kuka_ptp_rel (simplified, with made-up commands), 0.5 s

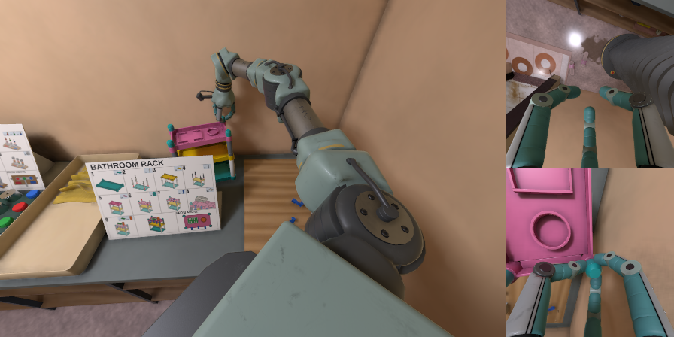R joints 99 46 -107 41 -104 90 -150, 637 -511 262, 21 -1 -98, 46 -88 11, 16, tips 0 -12 141, 19 4 146, -7 16 143. L joints 109 73 -80 135 -114 133 -72, 298 327 361, 0 0 -100, 0 -100 0, 34, tips 0 25 146, 21 -12 147, -21 -13 147. Torso joints 488. Base. Head -49 46. Camera 73 -57 676, 45 -53 -71, -76 -65 0

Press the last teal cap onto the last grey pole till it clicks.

R: PTP_REL {A1 1.09, A2 1.18, A3 -0.28, A4 3.15, A5 -0.71, A6 0.16, A7 1.88}
R: GRIP(36.3)
R: SET_thumb({thumb_x 0.0, thumb_y -1.7, thumb_z 3.1})
R: SET_middle({middle_x -0.5, middle_y 0.3, middle_z 1.2})
L: PTP_REL {A1 0.08, A2 0.30, A3 0.08, A4 0.24, A5 0.09, A6 0.03, A7 -0.06}
